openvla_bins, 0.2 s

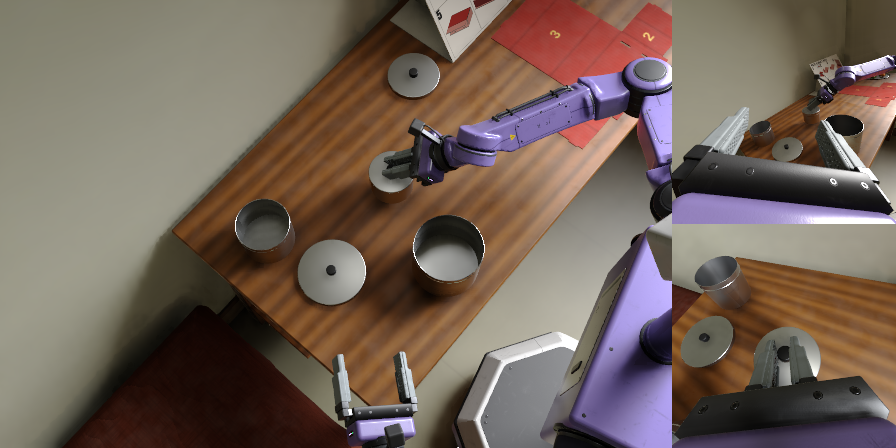R 113 -116 1526, -71 14 69, 16 -92 35, 19. L 53 219 1177, -14 -89 44, 94 2 33, 94. Camera 1495, -7 -36 -93

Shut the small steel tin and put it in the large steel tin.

98 129 111 127 127 127 0 128 128 128 128 128 128 255
